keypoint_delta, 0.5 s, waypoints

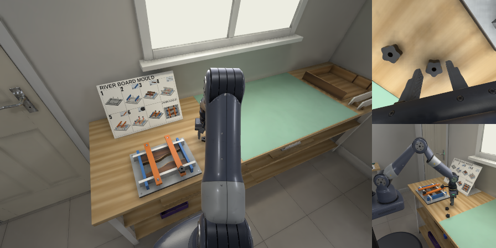R 101 712 608, -1 100 0, -100 -1 6, 45. Base. Camera 1524, 0 71 71, 100 0 0

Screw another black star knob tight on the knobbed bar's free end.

R500516500500500501500500501 B500500500
